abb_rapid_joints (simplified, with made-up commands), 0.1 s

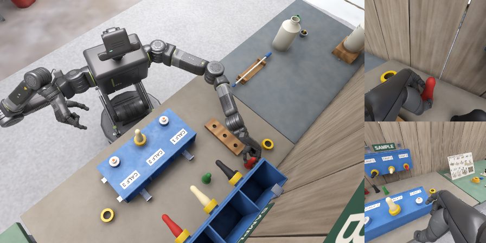R joints 125 79 -43 132 104 -94 97, 373 -243 272, 26 59 -77, 92 -40 0, 49, tips 15 2 124, 15 90 125, 7 43 74, -10 40 66, -21 39 60. L joints 106 41 -86 58 -129 50 -76, 824 363 49, 58 -36 -73, -52 -85 0, 14, tips 15 -26 124, 15 -66 125, 7 -44 70, -10 -40 62, -21 -40 56. Torso joints 113. Base. Camera 940 -136 1150, -38 25 -89, 48 88 4
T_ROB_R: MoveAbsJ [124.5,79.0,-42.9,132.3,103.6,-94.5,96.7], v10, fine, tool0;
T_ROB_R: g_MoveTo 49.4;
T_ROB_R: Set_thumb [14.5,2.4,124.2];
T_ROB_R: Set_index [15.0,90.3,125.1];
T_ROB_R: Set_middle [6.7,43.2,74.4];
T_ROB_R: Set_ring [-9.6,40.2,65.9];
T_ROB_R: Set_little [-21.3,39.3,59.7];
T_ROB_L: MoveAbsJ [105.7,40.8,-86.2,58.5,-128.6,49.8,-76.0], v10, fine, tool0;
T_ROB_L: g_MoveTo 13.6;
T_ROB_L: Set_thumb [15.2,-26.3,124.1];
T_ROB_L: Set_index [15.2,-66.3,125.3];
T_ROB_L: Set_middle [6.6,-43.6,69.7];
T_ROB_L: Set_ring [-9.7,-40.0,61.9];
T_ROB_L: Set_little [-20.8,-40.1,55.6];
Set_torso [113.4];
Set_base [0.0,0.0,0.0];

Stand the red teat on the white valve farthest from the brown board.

T_ROB_R: g_MoveTo 49.5;
T_ROB_R: Set_thumb [14.7,2.2,124.2];
T_ROB_R: Set_index [15.6,90.7,125.0];
T_ROB_R: Set_middle [6.7,43.5,73.9];
T_ROB_R: Set_ring [-9.7,40.1,65.2];
T_ROB_R: Set_little [-20.7,39.5,59.0];
T_ROB_L: MoveAbsJ [109.5,43.1,-84.7,62.3,-124.0,52.9,-81.7], v300, fine, tool0;
T_ROB_L: g_MoveTo 0.6;
T_ROB_L: Set_thumb [15.7,-33.4,122.7];
T_ROB_L: Set_index [16.2,-58.2,123.4];
T_ROB_L: Set_middle [6.6,-43.5,66.8];
T_ROB_L: Set_ring [-9.7,-39.9,58.9];
T_ROB_L: Set_little [-20.9,-39.9,53.6];
Set_base [0.0,-0.1,0.0];
